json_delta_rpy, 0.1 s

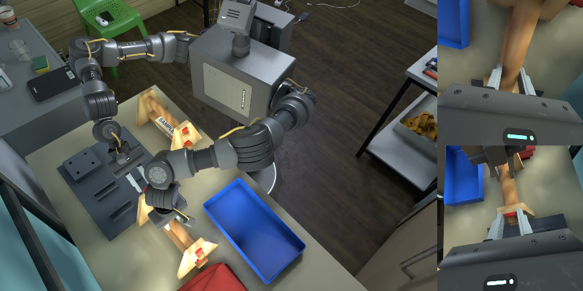R 587 -8 976, 13 65 -75, 98 -19 0, 28. L 614 133 920, 0 0 -100, 98 -19 0, 32. Base. Camera 810 467 1880, -45 -34 -83, -60 80 0

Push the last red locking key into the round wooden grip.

{"right": {"position": {"x": 0.5, "y": 0.2, "z": 3.3}, "rotation": {"roll": 4.1, "pitch": -0.9, "yaw": 0.0}}, "left": {"grip": 0.21}}
